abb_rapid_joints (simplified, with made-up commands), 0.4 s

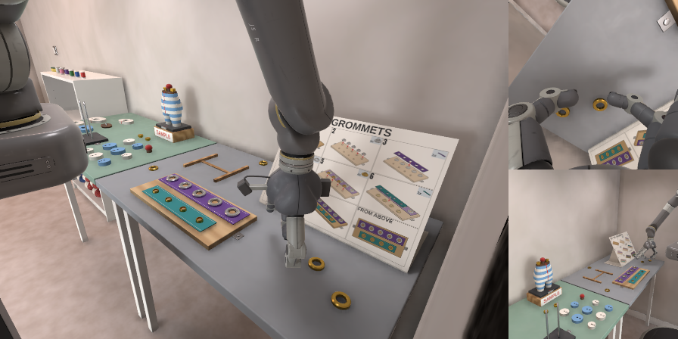R joints 64 47 34 117 -61 37 -53, 444 -268 68, 0 0 -100, 64 77 0, 41, tips 0 -33 158, 30 125 157, 0 31 160, -30 125 157. Torso joints 863. Camera 108 -553 435, 59 70 -41, 77 -64 1
MoveAbsJ [63.8,47.5,33.8,116.7,-60.7,37.1,-52.8], v10, fine, tool0;
g_MoveTo 40.7;
Set_thumb [0.0,-33.5,157.6];
Set_index [30.3,125.1,156.5];
Set_middle [0.0,30.5,159.8];
Set_ring [-30.3,124.7,157.0];
Set_torso [862.9];

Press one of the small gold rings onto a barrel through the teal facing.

MoveAbsJ [67.6,51.0,35.1,109.0,-60.2,42.1,-68.4], v150, fine, tool0;
g_MoveTo 41.1;
Set_thumb [0.0,-33.7,157.6];
Set_index [30.3,125.1,156.4];
Set_middle [0.0,30.8,159.5];
Set_ring [-30.3,125.3,156.8];
